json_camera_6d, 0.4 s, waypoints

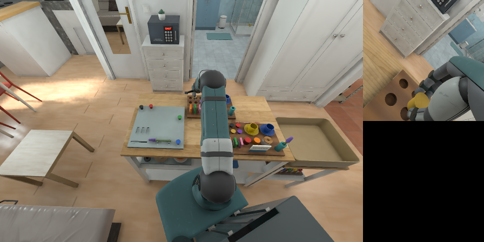R 101 -196 1084, 4 57 82, -4 -82 57, 22, tips 15 27 124, 21 63 126, 4 65 125. Base. Head -24 53. Camera 1644, 0 -61 -80
{"arm": {"position": [0.101, -0.196, 1.084], "rotation": [-0.999, 0.053, 0.006, -0.040, -0.821, 0.570], "gripper": 0.022, "thumb": [0.015, 0.027, 0.124], "index": [0.021, 0.063, 0.126], "middle": [0.004, 0.065, 0.125]}, "base": [0.000, 0.000, 0.000], "head": [-0.416, 0.920]}

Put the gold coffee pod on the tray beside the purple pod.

{"arm": {"position": [0.119, -0.179, 1.130], "rotation": [-0.999, 0.036, 0.022, -0.017, -0.825, 0.565], "gripper": 0.007, "thumb": [0.016, 0.030, 0.124], "index": [0.020, 0.059, 0.124], "middle": [0.004, 0.064, 0.125]}, "base": [0.000, 0.000, 0.000], "head": [-0.416, 0.920]}
